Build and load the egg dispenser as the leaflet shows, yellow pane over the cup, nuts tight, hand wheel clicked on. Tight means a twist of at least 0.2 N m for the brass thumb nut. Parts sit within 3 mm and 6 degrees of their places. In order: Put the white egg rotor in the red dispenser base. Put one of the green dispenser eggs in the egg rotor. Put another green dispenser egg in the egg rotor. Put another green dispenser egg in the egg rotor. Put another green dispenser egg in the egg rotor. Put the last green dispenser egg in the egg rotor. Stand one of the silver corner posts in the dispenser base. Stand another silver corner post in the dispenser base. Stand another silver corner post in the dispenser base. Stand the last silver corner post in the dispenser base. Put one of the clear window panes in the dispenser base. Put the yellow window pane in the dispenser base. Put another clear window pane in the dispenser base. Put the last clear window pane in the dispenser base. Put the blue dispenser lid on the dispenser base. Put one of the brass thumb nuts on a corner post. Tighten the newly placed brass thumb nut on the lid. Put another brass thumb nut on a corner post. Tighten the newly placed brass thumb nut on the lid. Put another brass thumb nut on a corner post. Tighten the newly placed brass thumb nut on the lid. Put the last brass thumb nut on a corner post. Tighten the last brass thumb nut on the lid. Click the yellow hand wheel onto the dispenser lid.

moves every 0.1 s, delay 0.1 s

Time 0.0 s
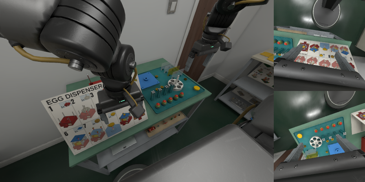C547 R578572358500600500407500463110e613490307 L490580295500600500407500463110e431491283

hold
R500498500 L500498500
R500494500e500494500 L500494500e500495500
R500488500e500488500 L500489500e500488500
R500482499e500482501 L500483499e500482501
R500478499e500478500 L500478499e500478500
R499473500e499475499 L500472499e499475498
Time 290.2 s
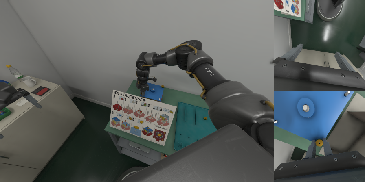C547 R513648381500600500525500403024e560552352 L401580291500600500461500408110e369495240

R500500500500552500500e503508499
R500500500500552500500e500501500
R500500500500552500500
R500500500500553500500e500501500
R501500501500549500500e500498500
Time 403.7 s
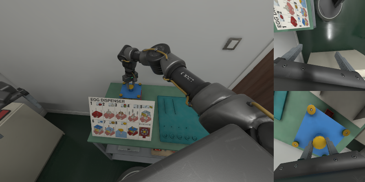C547 R491641393499600500421500438042e527554346 L401580291500600500461500408110e369495240

hold
hold
hold
R500502500
R500504500
R500506499
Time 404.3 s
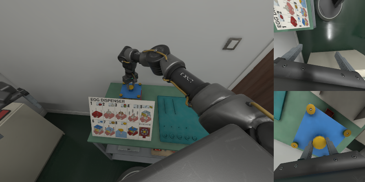C547 R491642393499600500421500438042e527555346 L401580291500600500461500408110e369495240

R500507500
R500509500
R500511500
hold
R500510499
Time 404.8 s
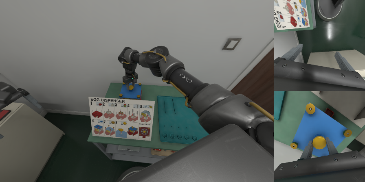C547 R491643394499600500421499438042e526556347 L401580291500600500461500408110e369495241

R500507499
R500504499
R500501499
R500498499
R500497499
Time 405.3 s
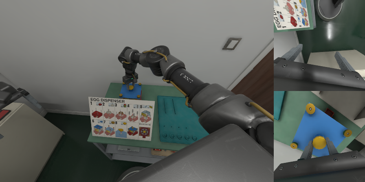C547 R491643393499600500421499438042e527555346 L401580291500600500461500408110e369495240

R501498500500500499500
R501500500
R501502500
hold
hold
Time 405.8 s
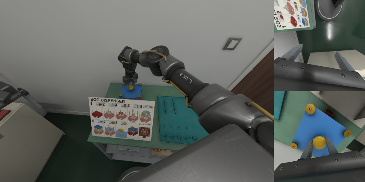C547 R491643393499600500421499438042e527556346 L401580291500600500461500408110e369495240

hold
R500502500500500499514
hold
hold
hold
R501496500501500499524
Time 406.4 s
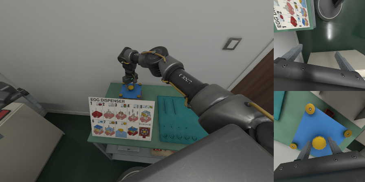C547 R491644393499600499421499438056e526556346 L401580291500600500461500408110e369495240

R501491500
R501480500
R500469499
R500459500e507469503
R500456499e506465501
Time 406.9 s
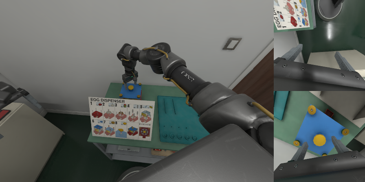C547 R491637393500600500421500438080e528551346 L401580291500600500461500408110e369495240

R501461499e504469499
R500473499
R500485500
hold
hold
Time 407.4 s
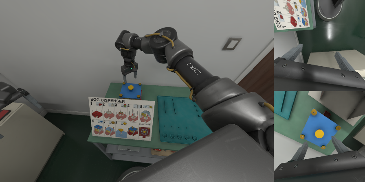C547 R491621393500600500421500438080e529539347 L401580291500600500461500408110e369495240

hold
hold
hold
hold
hold
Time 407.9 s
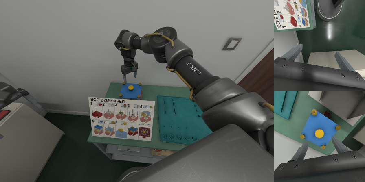C547 R491621393500600500421500438080e529539346 L401580291500600500461500408110e369495240

hold
hold
hold
hold
hold
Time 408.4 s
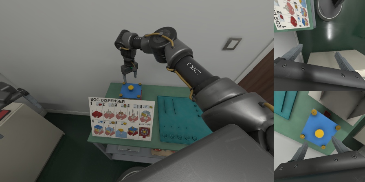C547 R491621393500600500421500438080e529539346 L401580291500600500461500408110e369495240

done
